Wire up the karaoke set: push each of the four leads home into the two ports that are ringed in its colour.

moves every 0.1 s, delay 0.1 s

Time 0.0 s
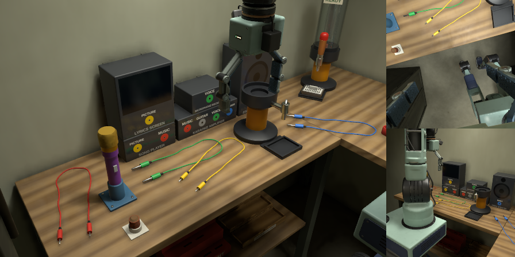C532 R529593417500600500580500560138e609504386

hold
R501502505500501500500
R504504514500503500500
R507508526500506500500
R510511537500508500500
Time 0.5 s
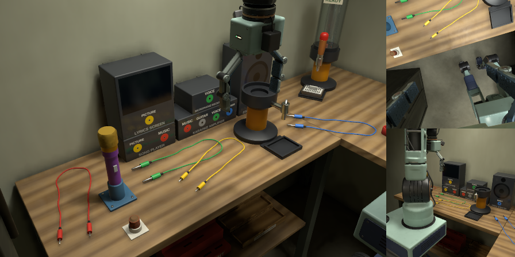C532 R530595423500600500583500556138e608504387

R511513544500509500500
R512514546500510500500
R512514546501511500500
R512514547501511500500
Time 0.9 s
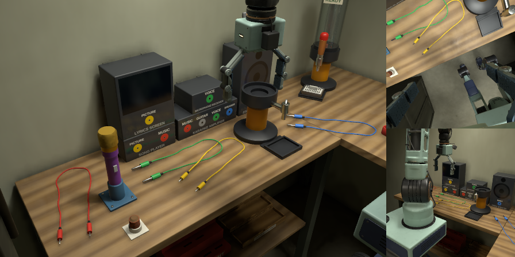C532 R535601443500600500590500543138e602506392

R512514547500510500500
R512515547501510500500
R513515547501510500500
R513514546501511500500
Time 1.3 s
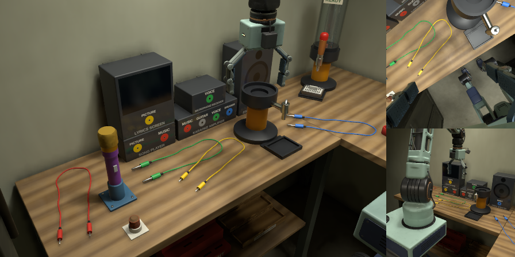C532 R540607461500600499595500530138e597509399

R512514548501511500500
R512514547501510500500
R513514547501510500500
R512514546501511500500
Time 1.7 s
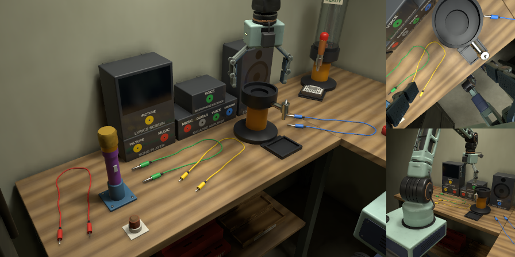C532 R546614485500600499599500512138e588516413

R512514546501510500500
R511514544501509500500
R510511537501508501500
R506508525501506501500
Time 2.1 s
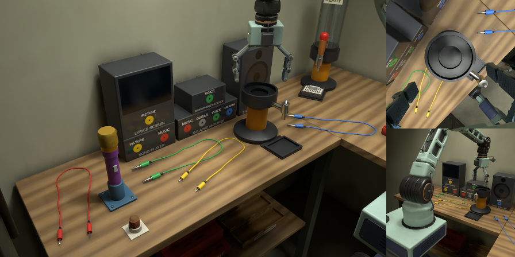C532 R551620503500600499600500498138e584526426

R504504514501503500500
hold
hold
hold
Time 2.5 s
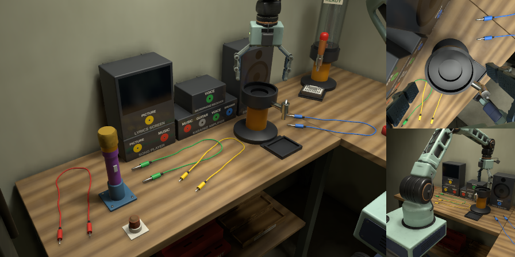C532 R552621507500600500600500495138e583528429

hold
R499509500
R499519500
R500525500
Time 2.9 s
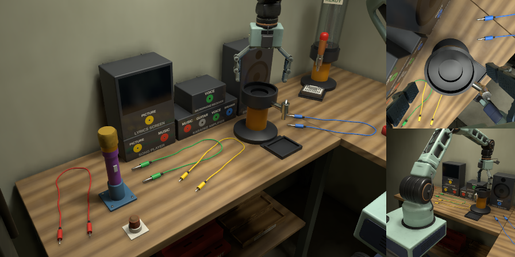C532 R551625507500600500600500495138e583529429

R500524500
R500521500
R500518499
R500510500
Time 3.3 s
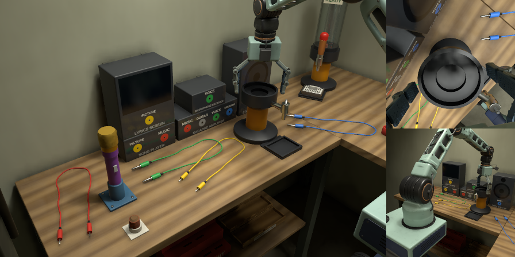C532 R551634507500600500600500495138e581531431

R500503500
hold
hold
R500500500500500500471
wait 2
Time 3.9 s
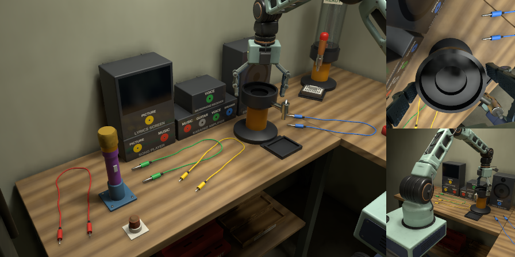C532 R551635507500600500600500495136e581531432

hold
hold
hold
hold
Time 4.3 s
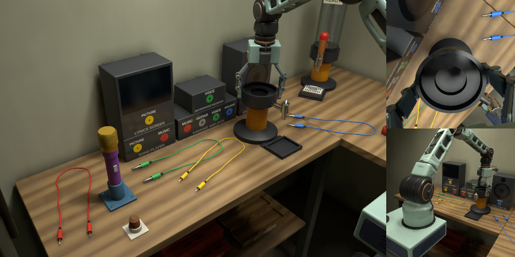C532 R551635507500600500600500495119e581531432

hold
R503497499
R508495498
R515494497
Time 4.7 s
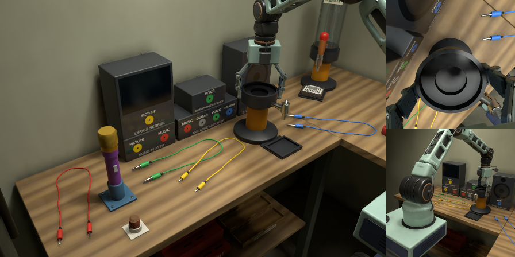C532 R552635507500600500600500496119e581531431

R522494496
R528495496e507492495
R529496496
R524498497
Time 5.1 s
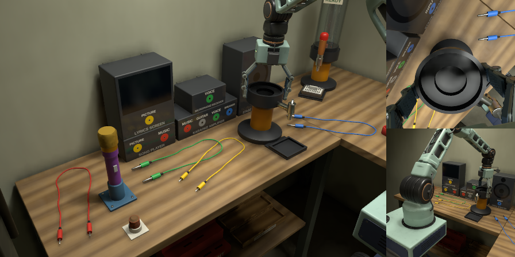C532 R558635505496600500600504495119e585527429

R519500499
R514501500
R510500500500500497500
hold
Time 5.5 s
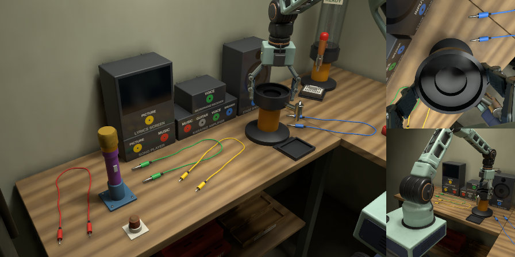C532 R561636505499600500600501495119e585527429

hold
R506498501500500499519
hold
hold
hold
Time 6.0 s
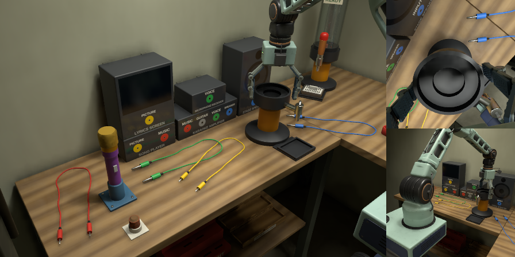C532 R563635505500600500600500495138e585527429

hold
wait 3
R500495500
R500488500
R500480500
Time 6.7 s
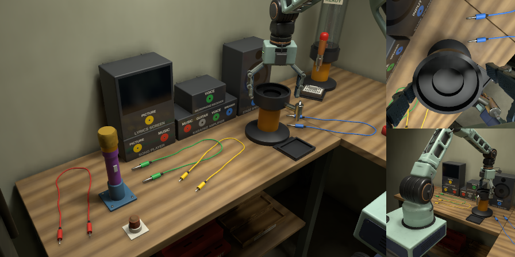C532 R563634505500600500600500495138e586526429

R500477500
R500481500
R500487500
R500494500
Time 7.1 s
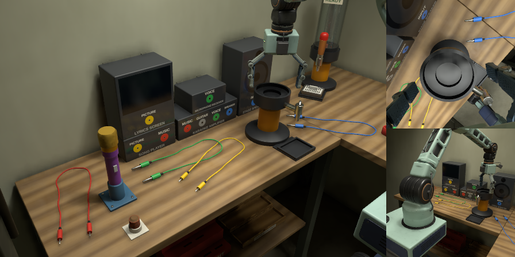C532 R563625505500600500600500495138e587524426

R500498500
hold
hold
R500491500500500500460
R502482500500499500460
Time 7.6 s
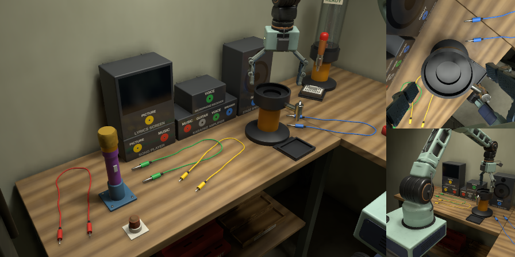C532 R563624505500600500600500495138e588523426

R512475498502493500460
R525475497503486500460
R538486495505479501460
R544501495506474501460
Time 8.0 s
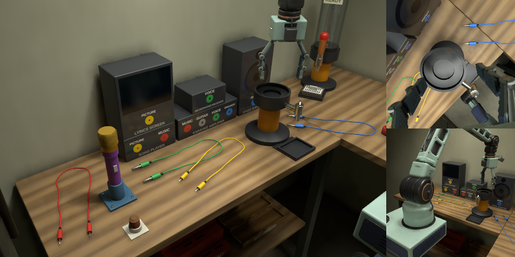C532 R570614504499600504599500510093e596516420

R544512497506473502460
R539519500506473502460
R533528504507473503472
R526535508507473504500
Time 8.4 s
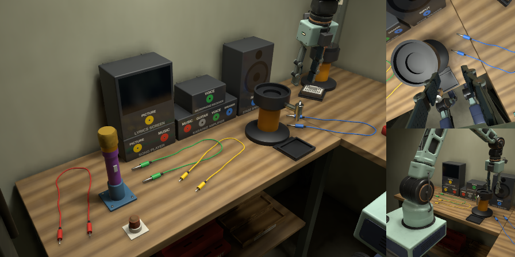C532 R589620504492599513587500549035e607512418

R517542512506475504500
R509546514505478504500
R504545515504481504500
R501541515504483504500
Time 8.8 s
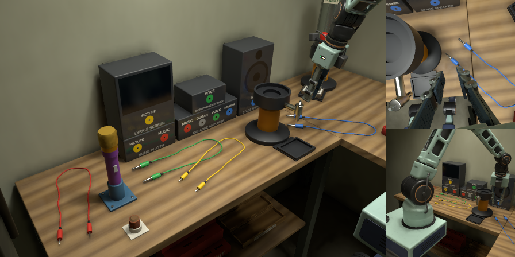C532 R595639509481597516564500577029e614518431

R499531512503488503500
R498521507502492503500
R499509504
R500503501
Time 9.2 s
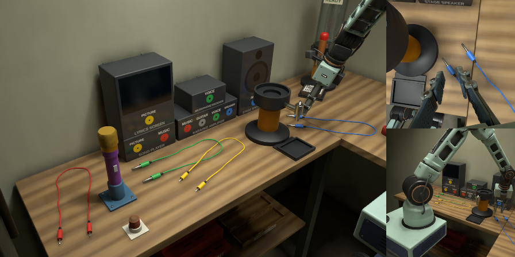C532 R595651513474595516551500586029e618524439

hold
hold
R500502500500496500500
R499506500500491500500
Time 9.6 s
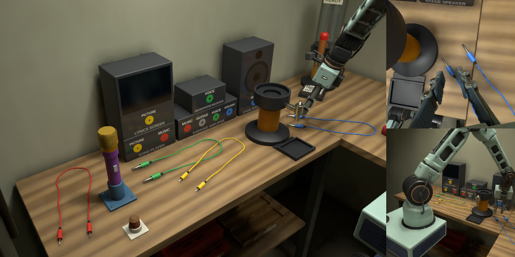C532 R595651514473595516550500587029e619524440

R499510500500486500500
R499513501500482500500
R499517501500483500500
R499519501500486500500e502514515
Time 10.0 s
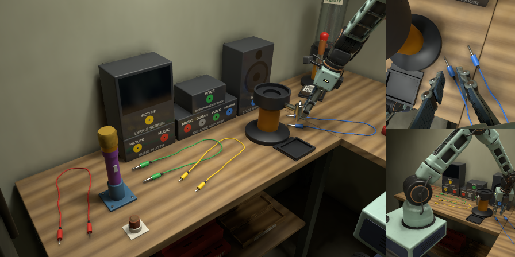C532 R595656514470595509529500596029e622530446

R499520500500492500500
R500519499500497500500
R500516500
R501510501
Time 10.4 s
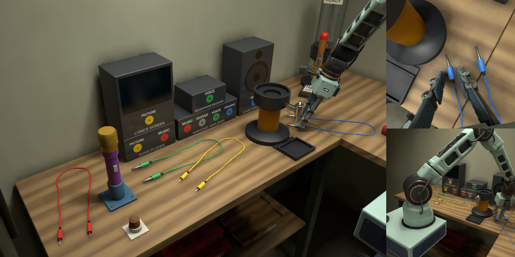C532 R594664514469595505519500598029e622534450

R501505500
hold
hold
R500502500500500499490
R500501500500500499490
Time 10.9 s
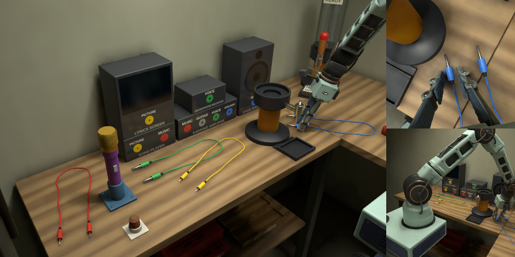C532 R594666514469595506519500598029e622535451

R501501500500500500490
R501501500500501500478
hold
R500500500500500500500
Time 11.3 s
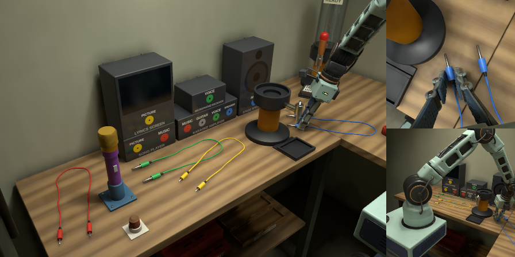C532 R594666514470595506519500598014e622535451

hold
hold
R499491501
R497482502499503500500
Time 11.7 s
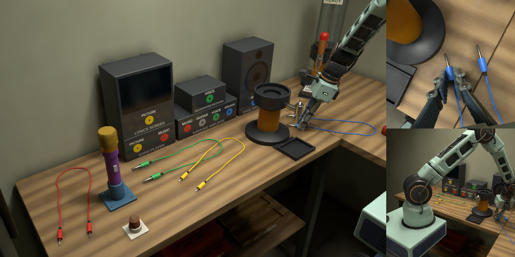C532 R594666514470595506519500598013e622534450

R492476505495510501500
R484476510492517503500
R478484514490522504500
R473493516490524505500
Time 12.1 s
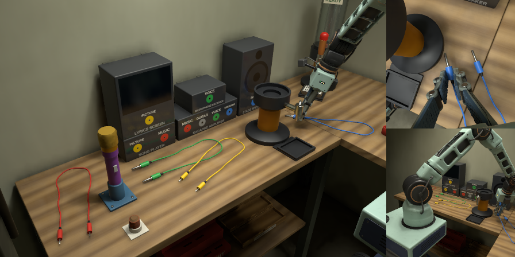C532 R589656517468595504537509592013e617533449

R470499519490524506500
R468503520491524507500
R470507520492523507500
R472509519494521507500
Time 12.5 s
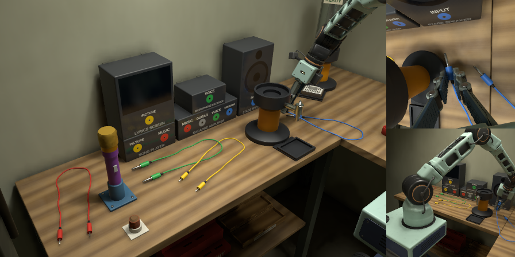C532 R576656525461592502566526571013e611541454

R478507517497514506500
R485503514499506503500
R493500508500502501500
hold
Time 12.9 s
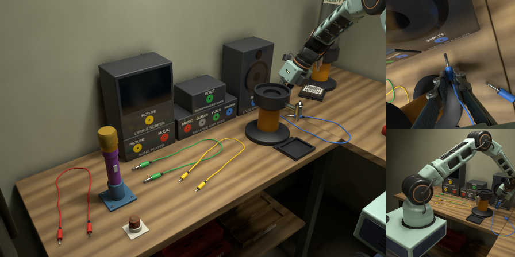C532 R568658532456590504575534557013e609546457

hold
R500500500
R499500501
R495500506
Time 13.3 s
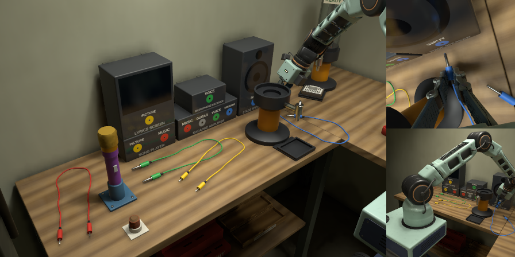C532 R568658532456589505575534557013e609546457

R492500510
R492501509
R495500506
R497500505
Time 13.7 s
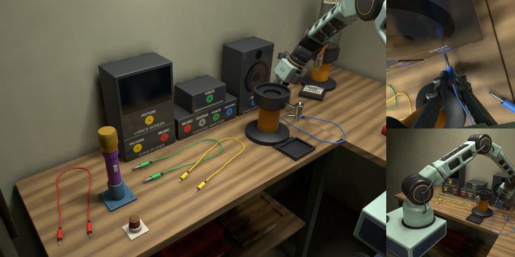C532 R565659536456590504575534557013e607550459

R497500505
R496500505
R497500504
R498500503
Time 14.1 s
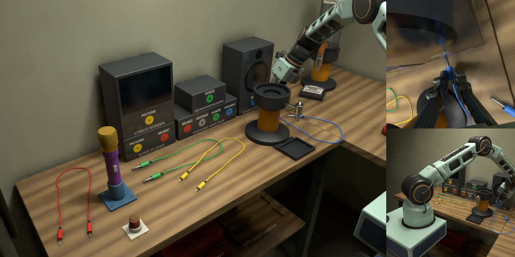C532 R563658538456590505575534557013e607551460

hold
hold
hold
R496500506
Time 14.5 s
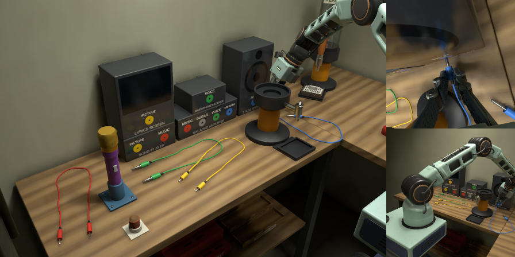C532 R563659538456590505575534557013e606552460

R491499512501501501500
R489499515
R489499515
R489499515502501501500
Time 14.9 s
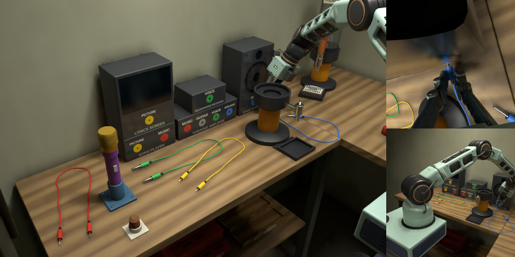C532 R560658543456590504575534557013e605557462

R491498514503501502500
R491499513
hold
R492500510504502502500
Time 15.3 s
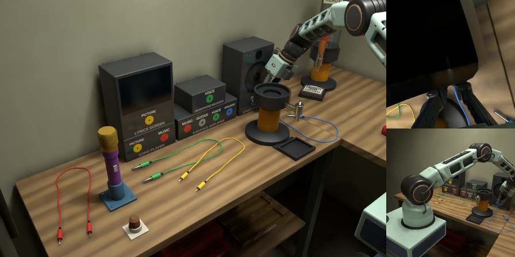C532 R559658544455589504575535557013e605559463

hold
hold
R496501504501501500500
R499502499500500500500
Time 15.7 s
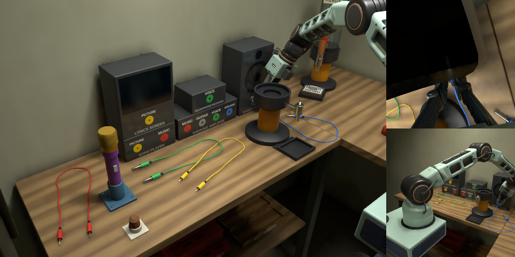C532 R559658544455589505575534557013e605558462

R500502498500500500500
hold
hold
R500502499499500499512
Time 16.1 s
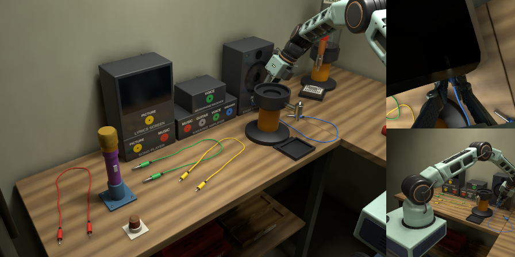C532 R559658544455589505575534557013e605557462

hold
R500502499500500500500
hold
hold
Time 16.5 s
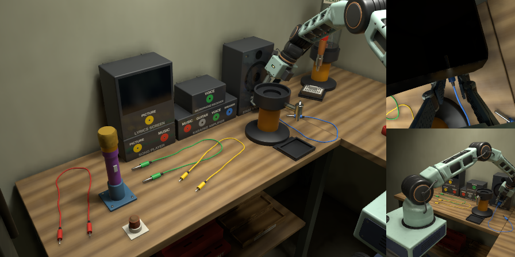C532 R559659543456589505575534557025e605557462

hold
R505491500500500500503
R509481499500498499500
R512476499502490497500
